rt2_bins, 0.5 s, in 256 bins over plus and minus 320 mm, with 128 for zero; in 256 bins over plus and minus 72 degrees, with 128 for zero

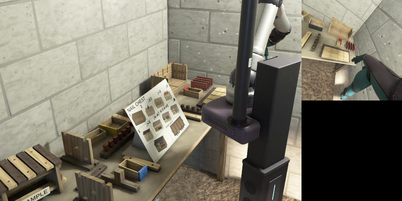R 342 -455 326, 0 0 -100, 100 0 0, 96, tips 15 -12 123, 23 106 124, 6 106 125, -10 39 71, -22 38 64. Base. Camera -792 1017 930, 76 -49 -43, -55 -83 -3

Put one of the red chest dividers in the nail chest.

0 139 144 122 130 127 116 76 128 136 129 129 120 128 128 121 128 128 128 126 128 128 127 128 128 128
